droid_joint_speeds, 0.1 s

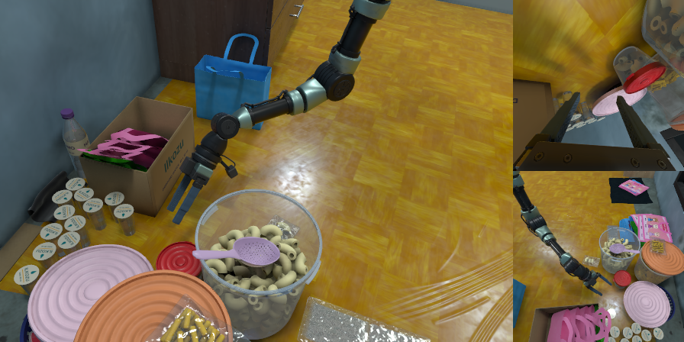R joints 34 6 -35 77 31 -43 -3, 563 66 104, 64 33 -70, 2 90 44, 70. Torso joints 20. Camera 656 654 800, -33 -65 -69, -91 40 7

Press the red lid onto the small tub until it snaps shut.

[0.06, -0.06, -0.12, 0.10, -0.14, 0.22, -1.70, 0.12, 0.000]
